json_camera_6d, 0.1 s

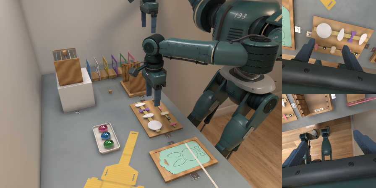R 37 -332 1035, 1 85 53, -36 -49 79, 110. L 45 15 792, 1 85 53, -36 -49 79, 65. Base. Camera 575, -1 -85 -53
{"right": {"position": [0.037, -0.332, 1.035], "rotation": [-0.932, 0.201, -0.303, -0.363, -0.493, 0.790], "gripper": 0.110}, "left": {"position": [0.045, 0.015, 0.792], "rotation": [-0.931, 0.202, -0.304, -0.365, -0.492, 0.790], "gripper": 0.065}, "base": [0.000, 0.000, 0.000]}

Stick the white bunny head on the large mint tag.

{"right": {"position": [0.037, -0.332, 1.035], "rotation": [-0.932, 0.202, -0.302, -0.363, -0.493, 0.790], "gripper": 0.110}, "left": {"position": [0.048, 0.052, 0.805], "rotation": [-0.928, 0.196, -0.317, -0.373, -0.492, 0.787], "gripper": 0.065}, "base": [0.000, 0.000, 0.000]}
